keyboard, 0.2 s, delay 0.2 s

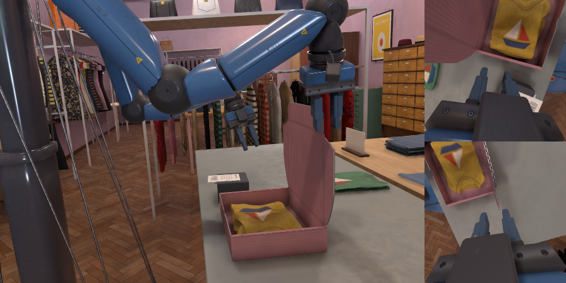R 235 107 679, 9 96 25, 100 -8 -3, 27. L 112 221 1046, 28 89 -35, -96 24 -16, 30. Base. Camera 430, -1 19 98, 100 7 0

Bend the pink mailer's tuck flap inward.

R> d4 r1 w3 q1 j1
